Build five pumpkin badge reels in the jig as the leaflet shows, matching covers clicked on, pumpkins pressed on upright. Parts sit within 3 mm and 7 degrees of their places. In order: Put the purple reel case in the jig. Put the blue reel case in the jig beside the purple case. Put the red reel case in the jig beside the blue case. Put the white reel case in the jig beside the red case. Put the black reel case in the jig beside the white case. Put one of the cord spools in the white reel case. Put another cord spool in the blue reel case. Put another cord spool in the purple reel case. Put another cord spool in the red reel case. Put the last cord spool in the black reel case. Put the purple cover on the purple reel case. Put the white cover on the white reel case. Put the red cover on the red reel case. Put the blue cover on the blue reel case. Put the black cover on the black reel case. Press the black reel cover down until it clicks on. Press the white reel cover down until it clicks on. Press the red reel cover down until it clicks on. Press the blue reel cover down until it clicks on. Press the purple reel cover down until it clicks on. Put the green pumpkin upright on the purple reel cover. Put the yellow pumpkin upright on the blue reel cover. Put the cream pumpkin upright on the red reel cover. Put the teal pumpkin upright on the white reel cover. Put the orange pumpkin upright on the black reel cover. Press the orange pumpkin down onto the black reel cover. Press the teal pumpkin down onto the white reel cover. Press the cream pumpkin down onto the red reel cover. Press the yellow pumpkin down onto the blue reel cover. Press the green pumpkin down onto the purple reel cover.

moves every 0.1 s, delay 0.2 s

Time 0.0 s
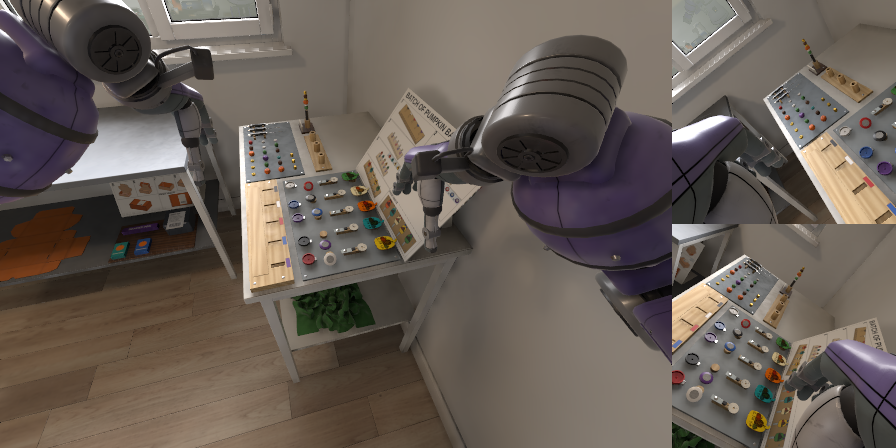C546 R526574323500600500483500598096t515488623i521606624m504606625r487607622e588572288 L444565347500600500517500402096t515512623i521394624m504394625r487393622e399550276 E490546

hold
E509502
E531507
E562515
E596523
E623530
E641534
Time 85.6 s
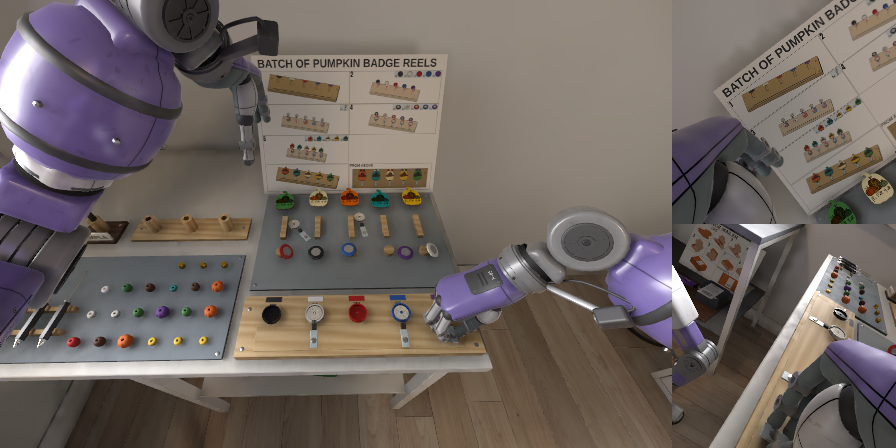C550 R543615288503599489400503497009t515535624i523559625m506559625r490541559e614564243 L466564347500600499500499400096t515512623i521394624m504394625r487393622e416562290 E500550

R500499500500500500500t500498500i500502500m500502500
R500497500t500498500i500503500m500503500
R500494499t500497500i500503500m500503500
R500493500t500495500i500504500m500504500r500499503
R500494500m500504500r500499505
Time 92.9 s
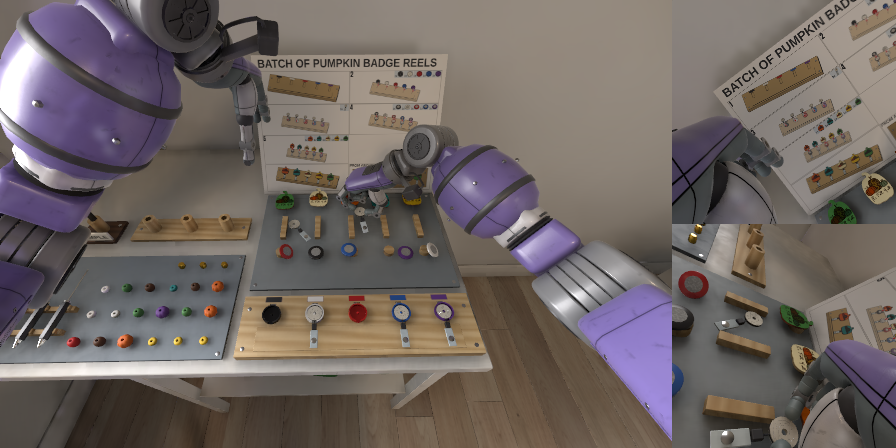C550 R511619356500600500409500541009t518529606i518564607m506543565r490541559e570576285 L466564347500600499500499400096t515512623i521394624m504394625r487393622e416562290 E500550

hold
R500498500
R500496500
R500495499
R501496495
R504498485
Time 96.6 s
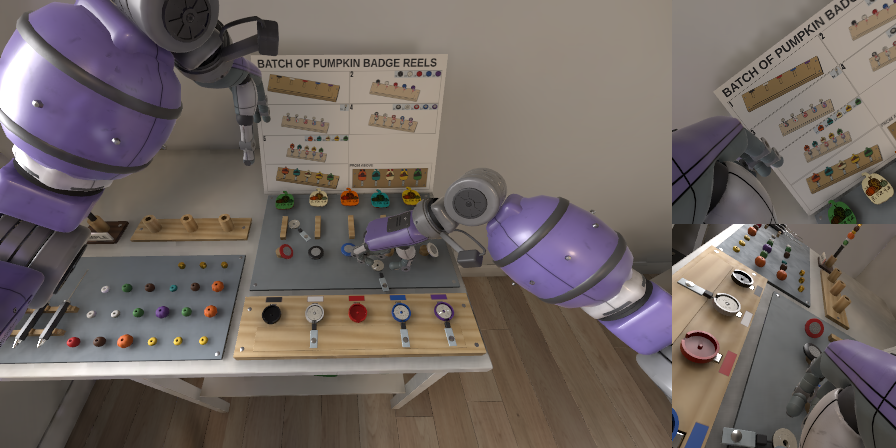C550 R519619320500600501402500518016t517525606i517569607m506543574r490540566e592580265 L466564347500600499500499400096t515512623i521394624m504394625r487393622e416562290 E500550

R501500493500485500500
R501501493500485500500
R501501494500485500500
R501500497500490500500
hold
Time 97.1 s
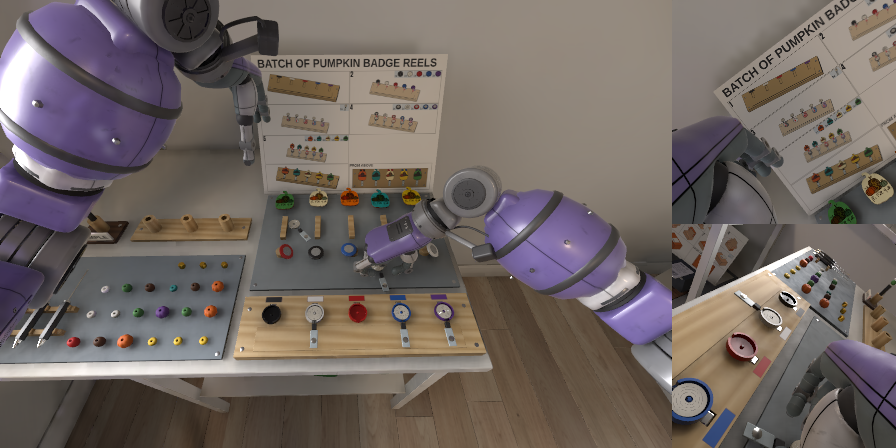C550 R519619316500600501401500489016t517525606i517569607m506543574r490540566e592579267 L466564347500600499500499400096t515512623i521394624m504394625r487393622e416562290 E500550

hold
hold
R500500500499500499500t501505500i501495500
hold
Ri501495500
R500500500499500500500t500502500i500496500
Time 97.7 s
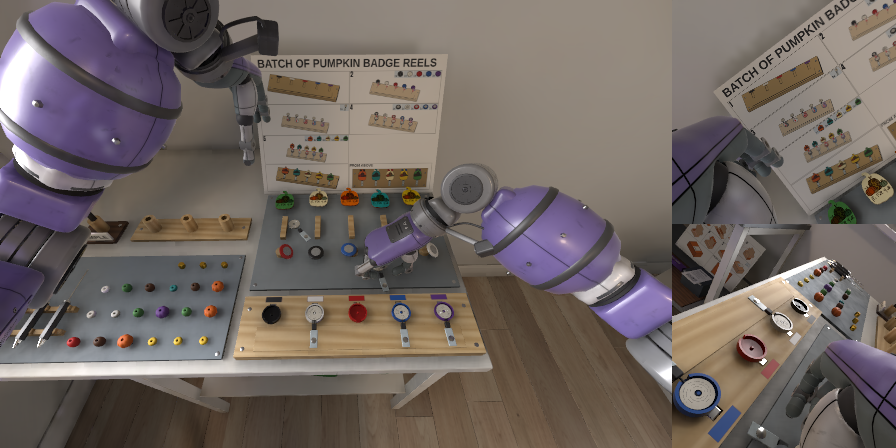C550 R519619315500600500401500483013t517527606i517566608m506543574r490540566e591578268 L466564347500600499500499400096t515512623i521394624m504394625r487393622e416562290 E500550

hold
Rt500502500
Rt500499500
R500501500t500501499i500497499m500500499r500500499
R500507500501499500500i500499500m500500501r500500501
R500513501501498500500t500503499i500498499m500500499r500500499
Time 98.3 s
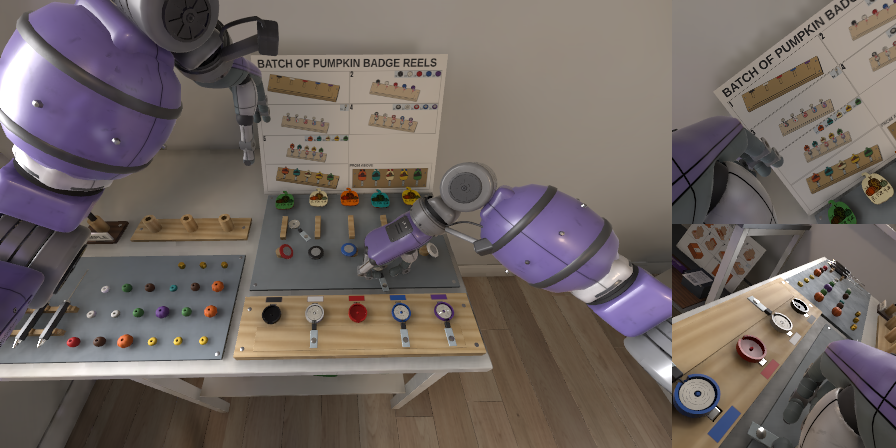C550 R519619315500600499401500483007t518531606i518562608m506543574r490540566e590578269 L466564347500600499500499400096t515512623i521394624m504394625r487393622e416562290 E500550

R500514501t500501501i500501501m500500501r500500501
R500511500500499500500t500501501
hold
R501502500
hold
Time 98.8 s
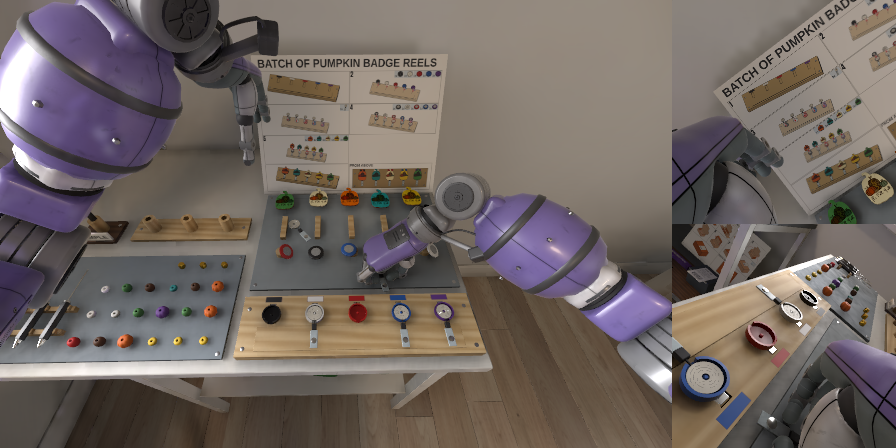C550 R519624316500600500402500481004t517533606i518560607m506543574r490540566e589580268 L466564347500600499500499400096t515512623i521394624m504394625r487393622e416562290 E500550

hold
Rt500505500i500496501
hold
Ri500495500
Rt500498499i500499499
Rt501501498i501497498m500500499r500500498
Rt501502497m500500497r500500497
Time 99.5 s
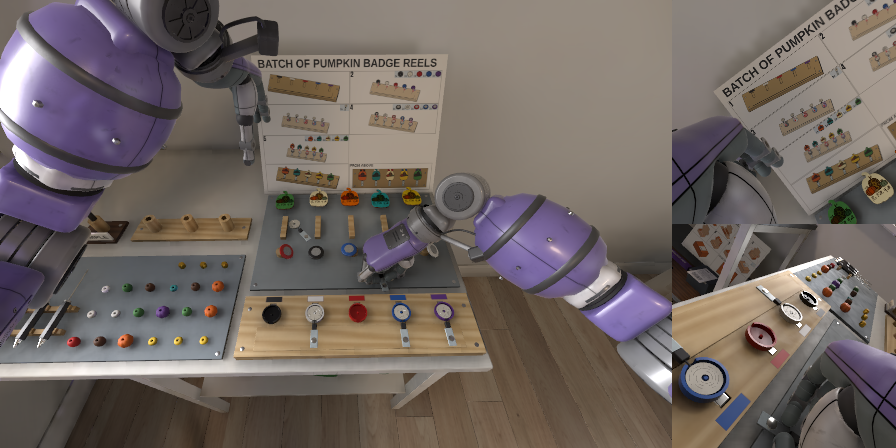C550 R519624316500600500402500480000t517536607i518559608m506543574r490540566e589580268 L466564347500600499500499400096t515512623i521394624m504394625r487393622e416562290 E500550

R501499500
R500495500t500503499m500500497r500500497
R500492500i500497499m500500497r500500497
R500491500m500500497
R500492500m500500497r500500497
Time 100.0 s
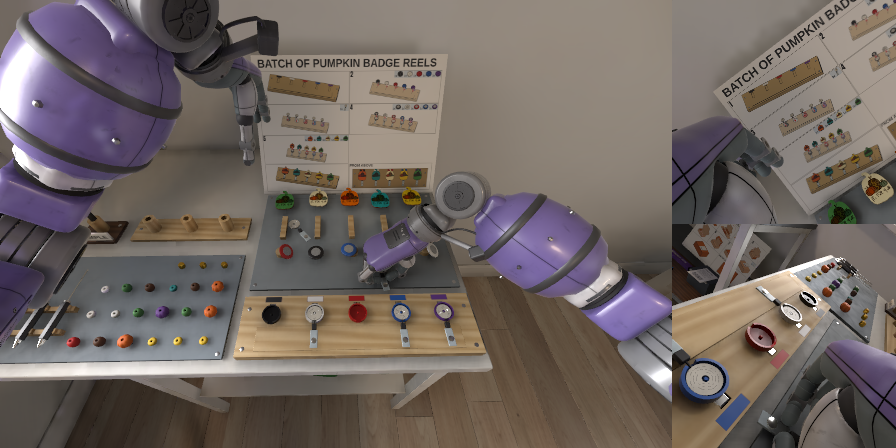C550 R519623315500600500402500481001t518535606i519558607m506543571r490540563e589580268 L466564347500600499500499400096t515512623i521394624m504394625r487393622e416562290 E500550

R500492500
R500494500t500504498m500500497r500501498
hold
hold
Ri501496499m500501499r500501499
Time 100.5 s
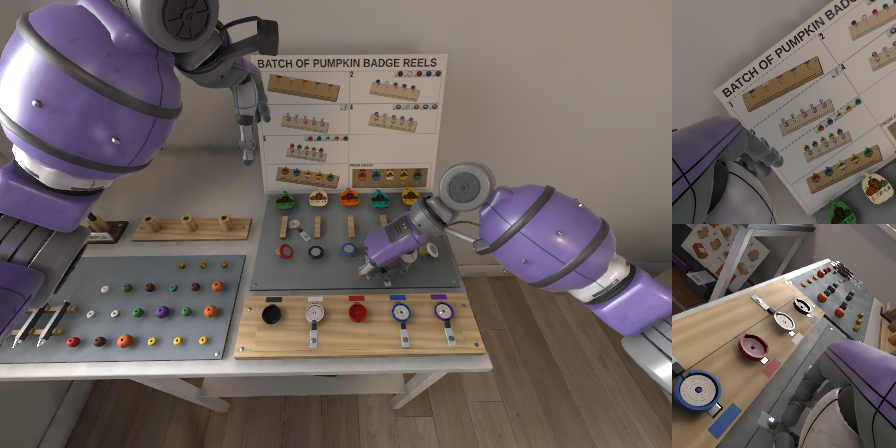C550 R519619315501600500402501481001t518535606i518558607m506543566r490541559e590578269 L466564347500600499500499400096t515512623i521394624m504394625r487393622e416562290 E500550

hold
R500499500
R500497500
R500495499
R499495498
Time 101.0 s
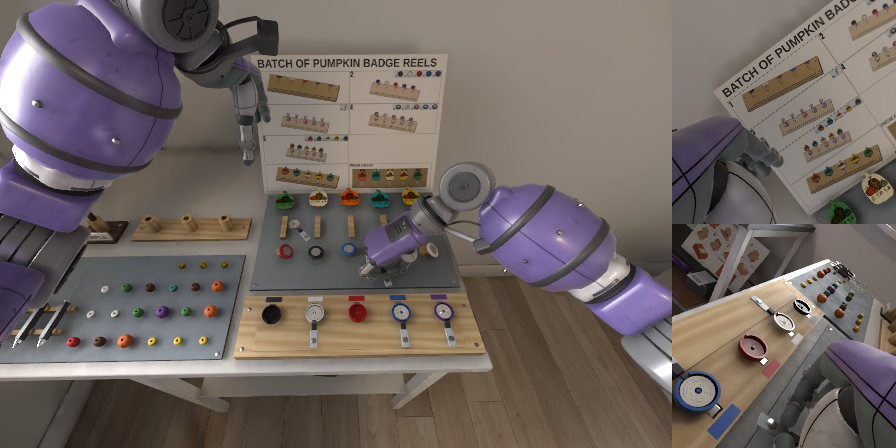C550 R519619315500600500402501481001t517535606i519557608m506544565r490542558e590578269 L466564347500600499500499400096t515512623i521394624m504394625r487393622e416562290 E500550

R494496490501502500500
R488498476501505500500
R482500463501508501500e511505483
R478501455501509501500
R477501455501508501500
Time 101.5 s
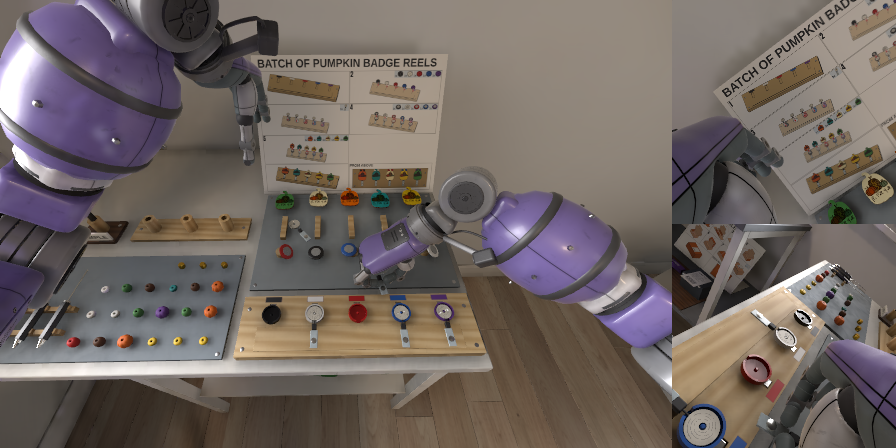C550 R516617308501600501401501485001t517535606i519557608m506544565r490542558e592579267 L466564347500600499500499400096t515512623i521394624m504394625r487393622e416562290 E500550

R480501461501508501500
R486501473501506501500
R494501488501503500500
hold
hold
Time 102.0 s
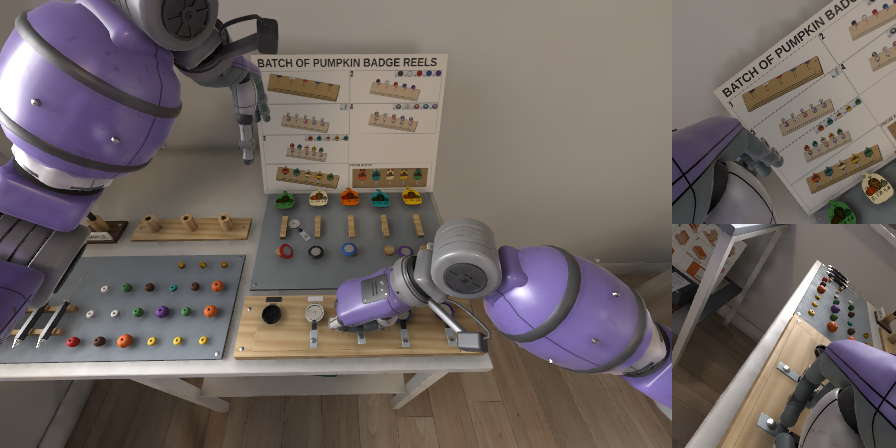C550 R506617290500600504400500499001t517535606i519557608m506544565r490542558e594583258 L466564347500600499500499400096t515512623i521394624m504394625r487393622e416562290 E500550

hold
R501503501497501503500
R501505502495502506500
R501506501496502505500
R500505500
R500503500
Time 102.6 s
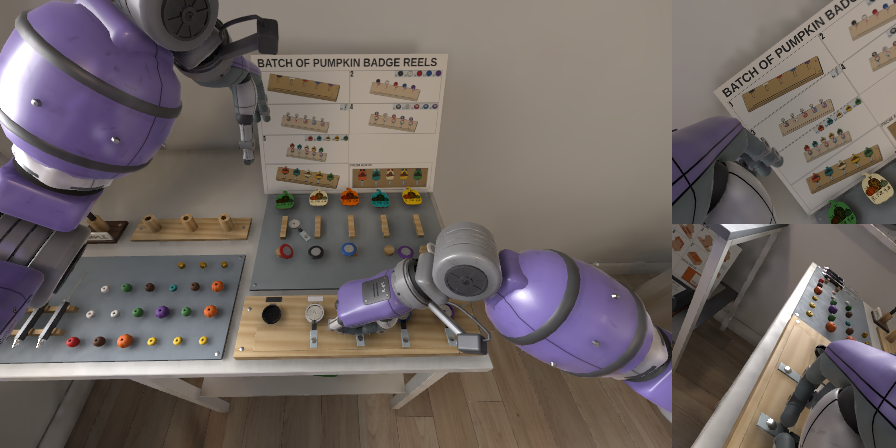C550 R506619290496600500400496501001t517535606i519557608m506544565r490542558e595583256 L466564347500600499500499400096t515512623i521394624m504394625r487393622e416562290 E500550

hold
hold
hold
Rt501502500i500498499
R500500500499500500500t501500500i500499500
Rt500499500i500501500
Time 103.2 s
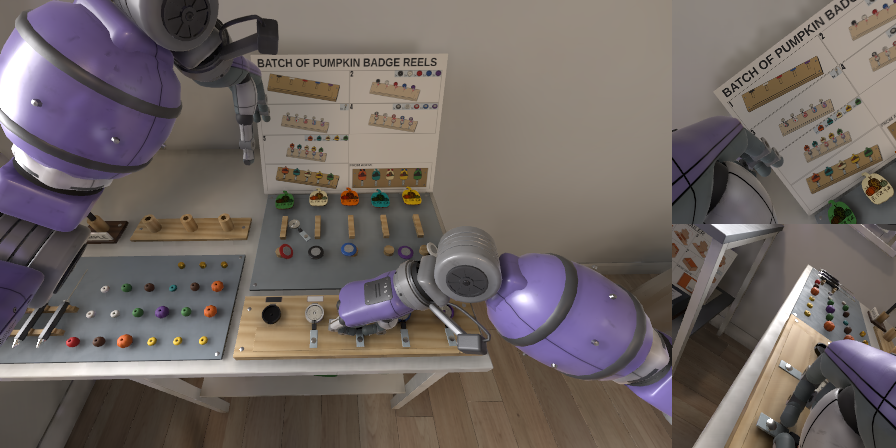C550 R506620290494600499400494502001t517535606i519557608m506544565r490542558e595583255 L466564347500600499500499400096t515512623i521394624m504394625r487393622e416562290 E500550

R500499500500500500500t499498500i500502500
R500496500501500500500t500497500i500503500
R500494500t500498500i500504500m500499504r500499503
R499493502i499503500m500500506r500499505
R498493504500499500500m500500506r500499506
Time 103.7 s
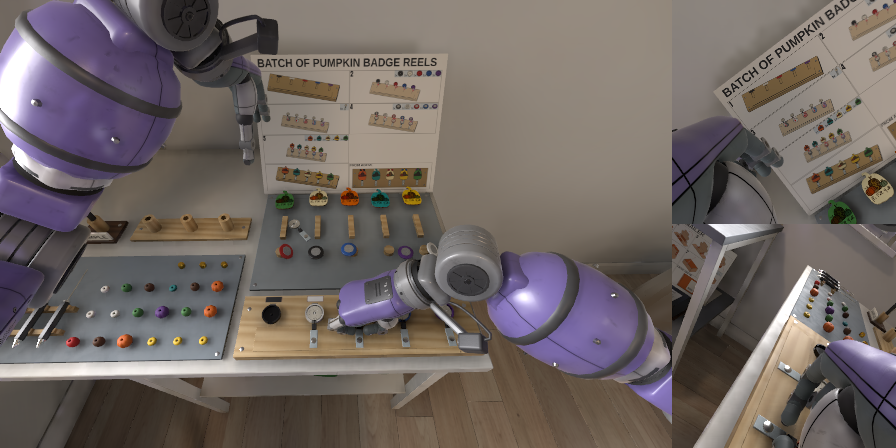C550 R506619290494600499400494502004t517532606i519560608m506544565r490542558e595583255 L466564347500600499500499400096t515512623i521394624m504394625r487393622e416562290 E500550

R494495512501492500500m500500505r500499505
R489497521502485500500m500500502
R485497528502482500500m500500502
R484497530502481500500m500500502r500500501
R483497532503481500500
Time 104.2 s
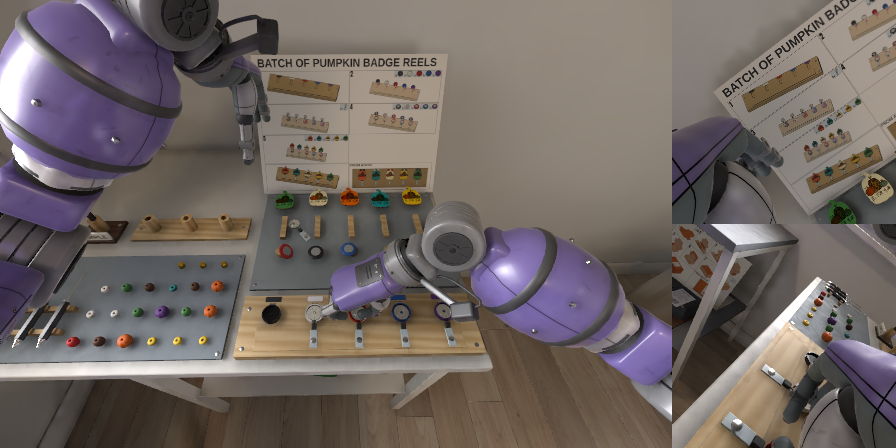C550 R503616296494600500401494487006t518532606i518562608m506543572r490540565e591583262 L466564347500600499500499400096t515512623i521394624m504394625r487393622e416562290 E500550

R483497533503481500500
R483497532503481499500
R484498532503481499500
R484498533503482500500
R483497533503481500500
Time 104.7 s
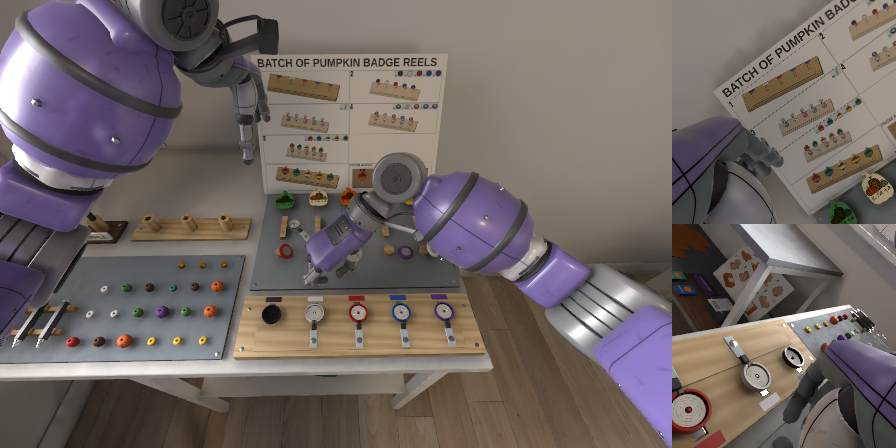C550 R494615313494600502412496453006t518532606i518562608m506543574r490540566e574580279 L466564347500600499500499400096t515512623i521394624m504394625r487393622e416562290 E500550

R483497533503481500500
R484497531503482500500
R486498527504482500500
R489498522504483500500
R494499513502489499500
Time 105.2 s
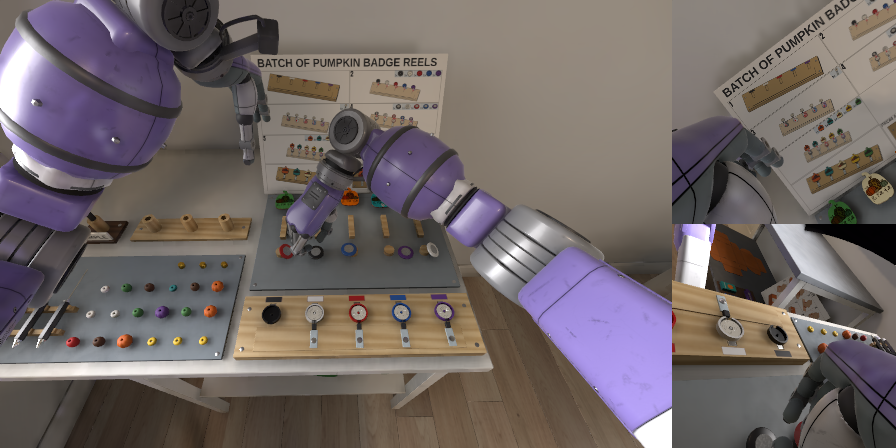C550 R485613330492600504433498426006t518532606i518562608m506543574r490540566e551569293 L466564347500600499500499400096t515512623i521394624m504394625r487393622e416562290 E500550

R498500504501496499500
hold
hold
B501500500
B509503502
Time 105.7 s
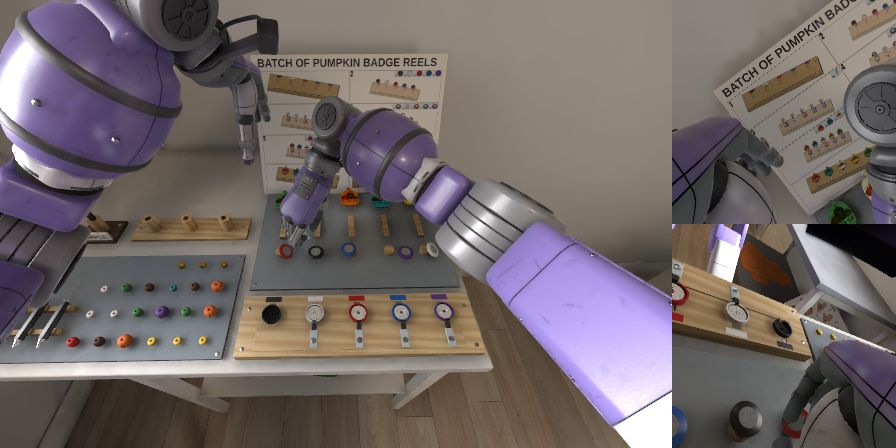C550 R483613335492600506444500417006t518532606i518562608m506543574r490540566e540562297 L466564347500600499500499400096t515512623i521394624m504394625r487393622e416562290 E500550

B522507505
B530509508
R499502504 B528508507
B516505504
hold
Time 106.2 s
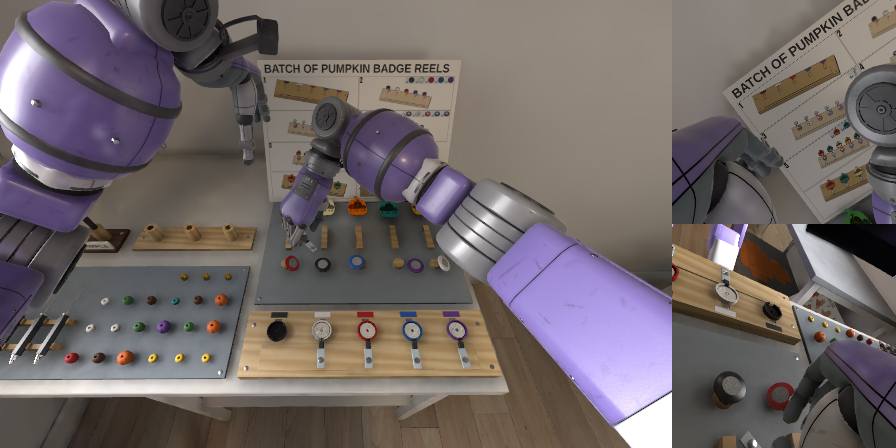C550 R483613335492600506444500417006t518532606i518562608m506543574r490540566e541563294 L466564347500600499500499400096t515512623i521394624m504394625r487393622e417561288 E500550

hold
hold
hold
hold
hold
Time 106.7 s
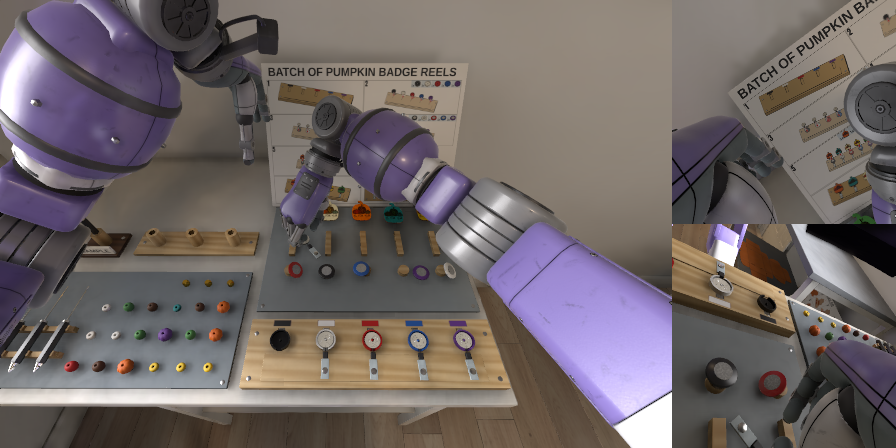C550 R483613335492600506444500417006t518532606i518562608m506543574r490540566e540562297 L466564347500600499500499400096t515512623i521394624m504394625r487393622e416562290 E500550

hold
hold
hold
R500513500498503498500t500501500i500499500
R500523500497505496500
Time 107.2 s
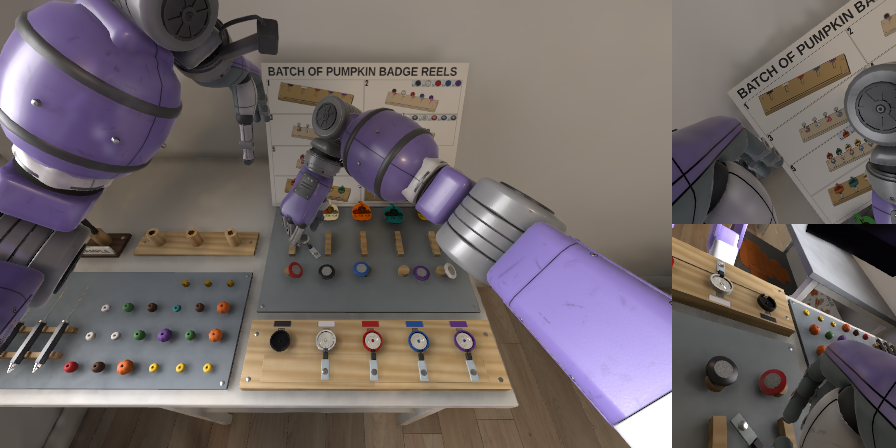C550 R483613335492600506444500417006t518532606i518562608m506543574r490540566e540562297 L466564347500600499500499400096t515512623i521394624m504394625r487393622e416562290 E500550

R500519500498504497500
R499506500
hold
hold
R500506500
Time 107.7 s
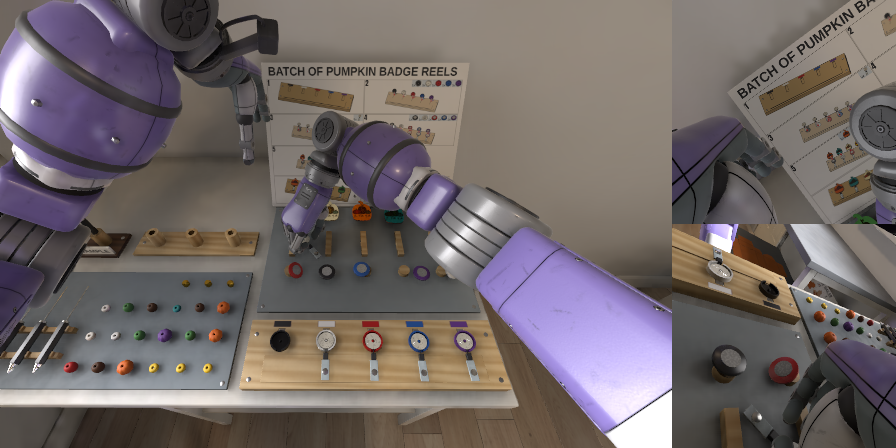C550 R483620335496600503440500420004t518533606i518562608m506543574r490540566e537564296 L466564347500600499500499400096t515512623i521394624m504394625r487393622e416562290 E500550

R500511500
R500512500e498499500
R500509500e499497501
hold
R500502500
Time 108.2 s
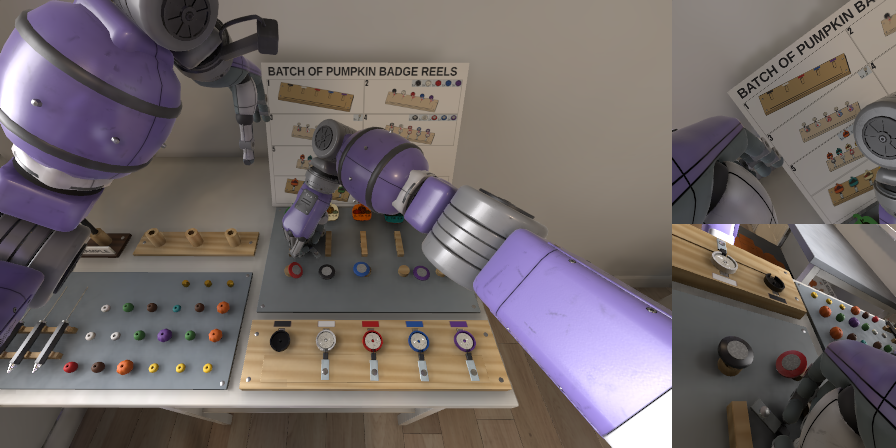C550 R483623335496600503440500420004t518533606i518562608m506543574r490540566e536564296 L466564347500600499500499400096t515512623i521394624m504394625r487393622e416561290 E500550

hold
hold
Rt500504500i501495500
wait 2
Rt500502500i500496501
Rt500499500i500498501
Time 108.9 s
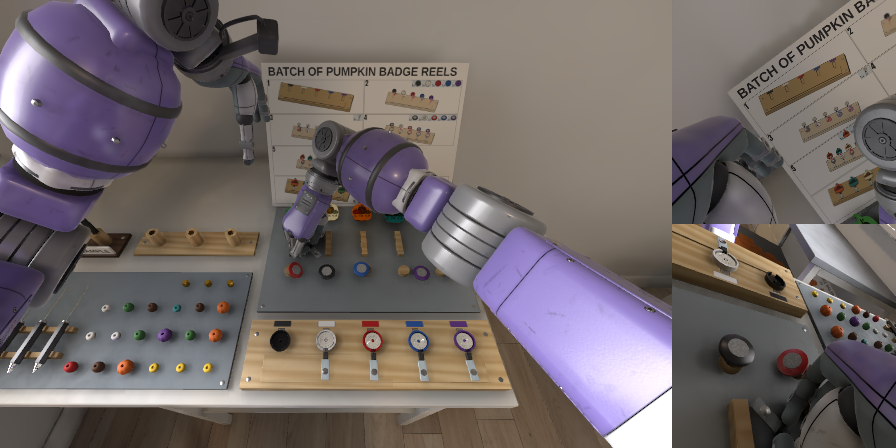C550 R483624335496600503440500420000t518535606i519558607m506543574r490540566e536563296 L466564347500600499500499400096t515512623i521394624m504394625r487393622e416562290 E500550

Rt500499499i500499500m500500499
Rt500501498i500498498m500500497r500500497
hold
R501501500t500504499i500497499m500500497r500500497
R502499500m500500497r500500497
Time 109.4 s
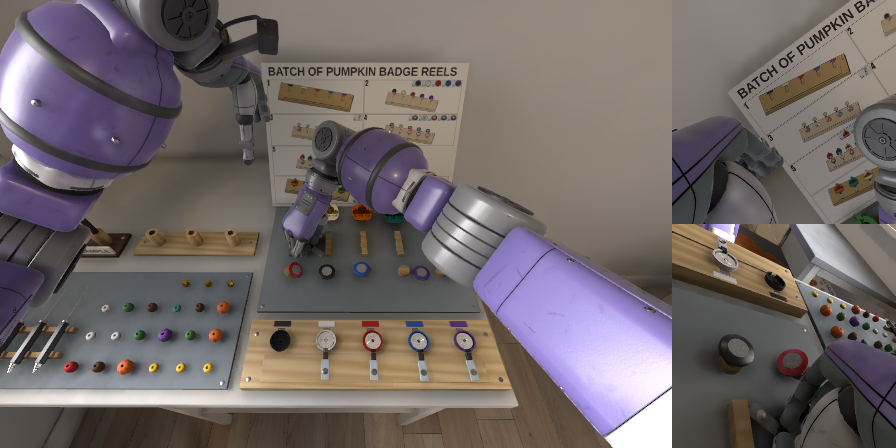C550 R483624335496600503440500420000t518535606i519556607m506543573r490540565e536563296 L466564347500600499500499400096t515512623i521394624m504394625r487393622e416562290 E500550

R502497500m500500497r500500497
R501495500i501496499m500500497r500500497
R501493500m500500497r500501497
R501492500m500500497
R501491500
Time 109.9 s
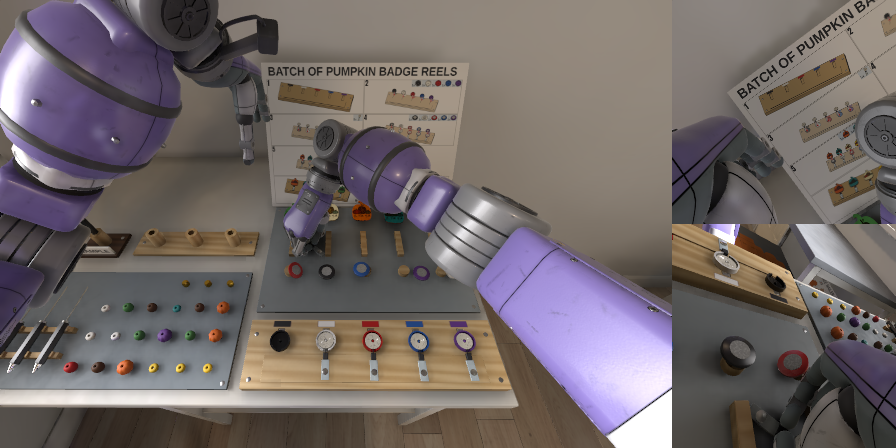C550 R483623335496600503440500420000t517536606i519555608m507543568r490540560e537563296 L466564347500600499500499400096t515512623i521394624m504394625r487393622e416562290 E500550

R500491500t501504498m500501498r500501499
R500492500
hold
hold
hold
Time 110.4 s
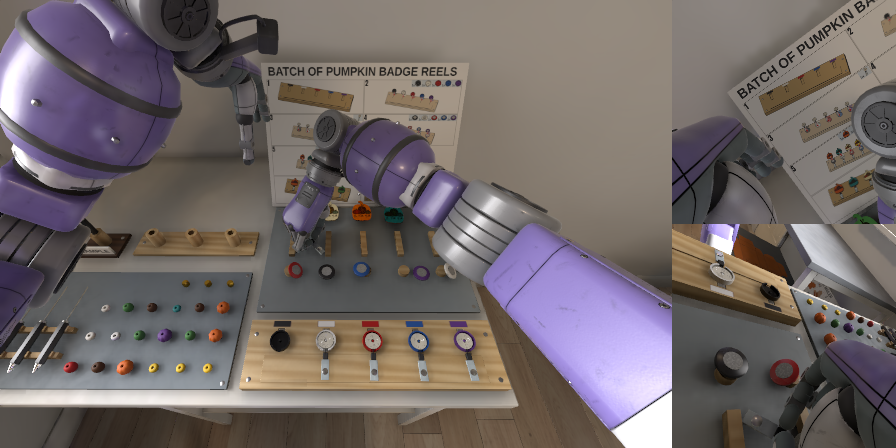C550 R484618335496600504440500420000t517536606i519555608m507544564r490542558e539563296 L466564347500600499500499400096t515512623i521394624m504394625r487393622e416562290 E500550

R499495500
R499489500
R500486498
R500488495499502499500
R498493486498507498500
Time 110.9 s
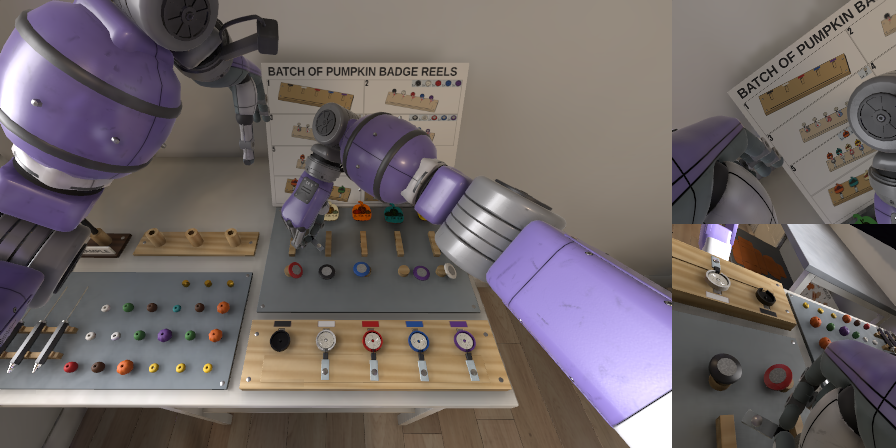C550 R484615335496600504440500420000t517536606i519555608m507544564r490542557e539562297 L466564347500600499500499400096t515512623i521394624m504394625r487393622e416562290 E500550

R494498476496513497500
R493501468495516496500
R493501464495516496500
R493501462495516496500e523516489
R493500462494516496500e520513490
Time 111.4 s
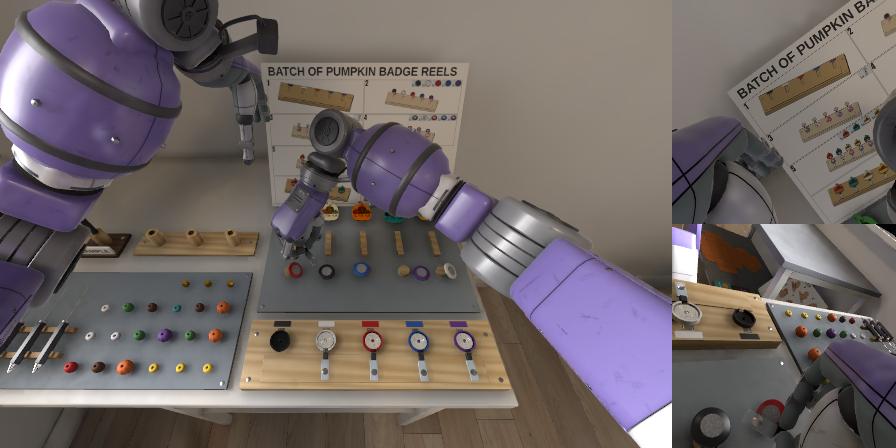C550 R481613323502600499425500433000t517536606i519555608m507544564r490542557e548567294 L466564347500600499500499400096t515512623i521394624m504394625r487393622e416562290 E500550

R492500462494517496500
R492501461494517496500
R492500461494517496500
R493500462494516496500
R493500462495516496500
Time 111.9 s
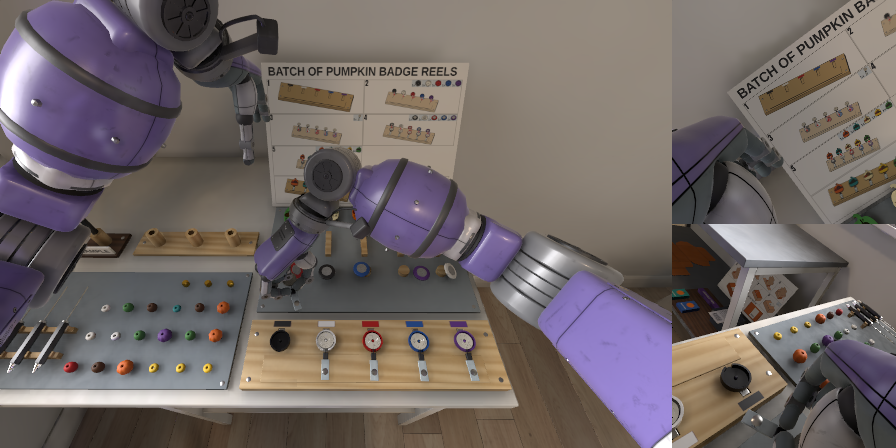C550 R478613302507599488409502459000t517536606i519555608m507544564r490542557e558575288 L466564347500600499500499400096t515512623i521394624m504394625r487393622e416562290 E500550

R493501463495516496500
R494508467494517496500
R495514474494516496500
R497512485496510498500
R499504495
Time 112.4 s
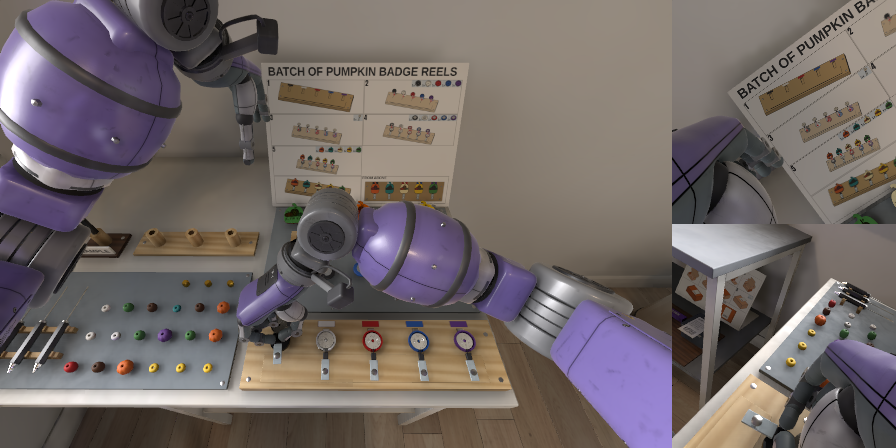C550 R474615283509597476401506487000t517536606i519555608m507544564r490542557e562582282 L466564347500600499500499400096t515512623i521394624m504394625r487393622e416562290 E500550

R500500500500500500500
hold
R500501500500500499500
R501503500500499497500
R502506501500499496500
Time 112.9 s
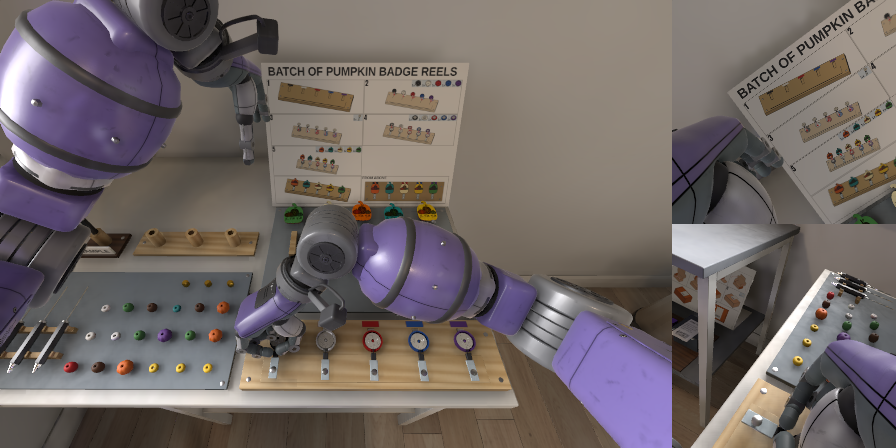C550 R474617281509596473401508493000t517536606i519555608m507544564r490542557e563585280 L466564347500600499500499400096t515512623i521394624m504394625r487393622e416562290 E500550

R501506501500499497500
R500505500
hold
hold
hold
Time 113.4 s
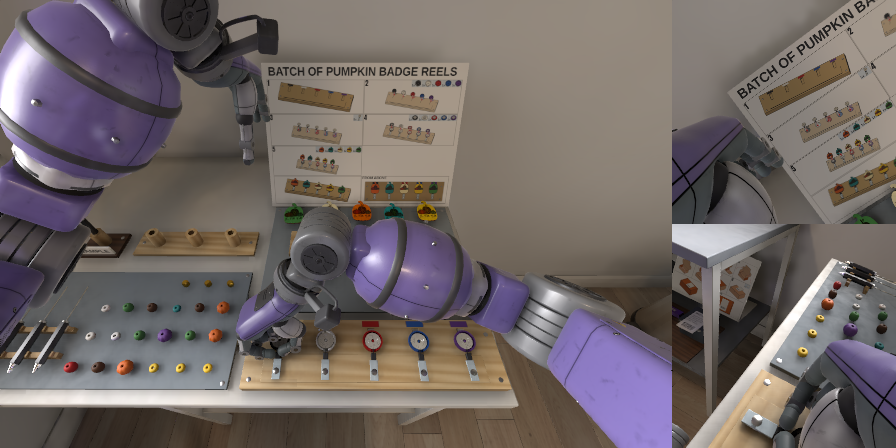C550 R474619281514595474401512491000t517536606i519555608m507544564r490542557e561584280 L466564347500600499500499400096t515512623i521394624m504394625r487393622e416562290 E500550

Rt501502499i500498499
Rt500501500i500499500
Rt500499500i500501500
Rt500498500i500502500
R500498500t500497500i500503500
R501495500t500493500i499509500m500499504r500499503
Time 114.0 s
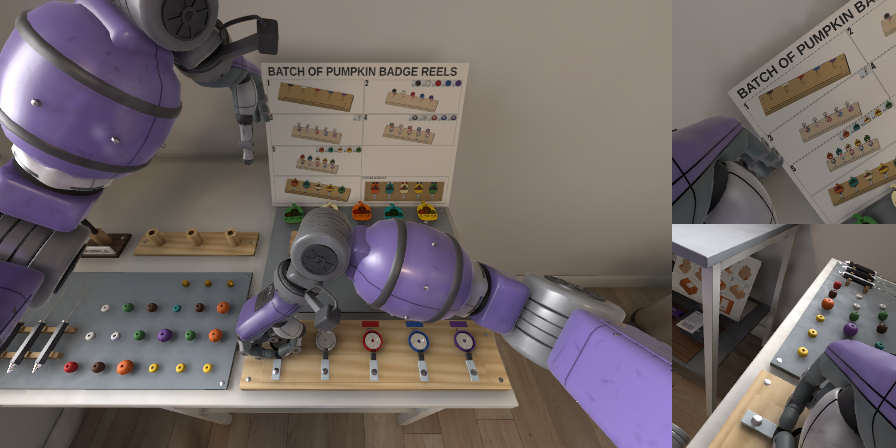C550 R474619281514595474401512491000t518536607i519555608m507544564r490542557e561584280 L466564347500600499500499400096t515512623i521394624m504394625r487393622e416562290 E500550

R502494501t499489501i498513500m500500506r500499505
R504494502501501500500t499491500i498512500m500500506r500498506
R511496507502507500500t499494500m500500506r500499505
R520498512503514499500
R528500515504517499500r500500502
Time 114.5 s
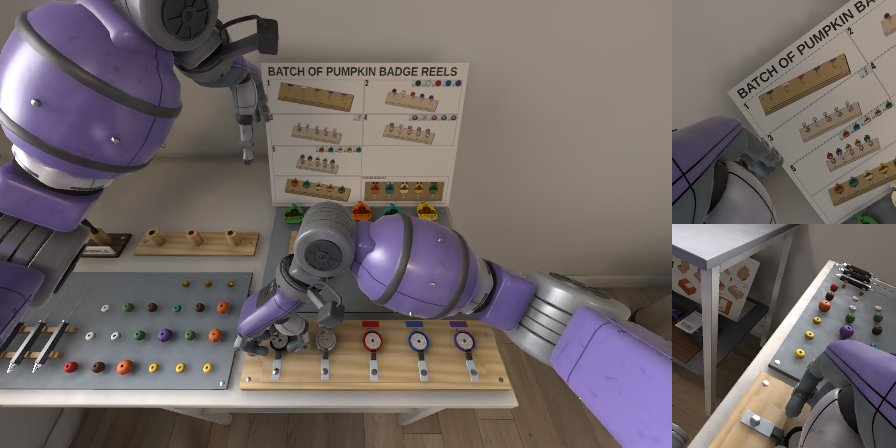C550 R475617281513596474401512493017t517525607i517569608m507544570r490540563e562584281 L466564347500600499500499400096t515512623i521394624m504394625r487393622e416562290 E500550

R532500517505518499500
R533500518504518500500e536493486
R533500519504517500500
R532500519504517499500
R533500518505518499500
